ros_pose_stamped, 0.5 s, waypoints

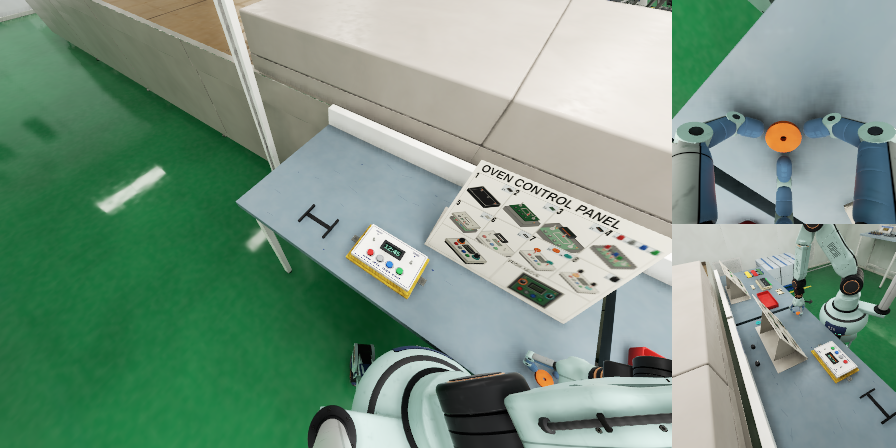R 59 -305 853, 0 0 -100, 99 -17 0, 47, tips 0 -32 133, 27 16 132, -27 16 132. Base. Camera 38 219 1536, 51 6 -86, 12 -99 0
pose: {position: {x: 0.0590, y: -0.3052, z: 0.8531}, orientation: {x: 0.765, y: 0.644, z: -0.001, w: 0.000}}
gripper: {position: 0.0474}
thumb: {thumb_x: 0.0000, thumb_y: -0.0320, thumb_z: 0.1326}
index: {index_x: 0.0273, index_y: 0.0156, index_z: 0.1323}
middle: {middle_x: -0.0273, middle_y: 0.0160, middle_z: 0.1324}
base: {forward: 0.0000, left: 0.0000, turn_left: 0.000}

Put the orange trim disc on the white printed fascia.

pose: {position: {x: 0.0589, y: -0.3052, z: 0.8532}, orientation: {x: 0.765, y: 0.644, z: -0.001, w: 0.000}}
gripper: {position: 0.0172}
thumb: {thumb_x: 0.0000, thumb_y: -0.0230, thumb_z: 0.1325}
index: {index_x: 0.0182, index_y: 0.0107, index_z: 0.1315}
middle: {middle_x: -0.0187, middle_y: 0.0104, middle_z: 0.1315}
base: {forward: -0.0001, left: 0.0000, turn_left: 0.000}
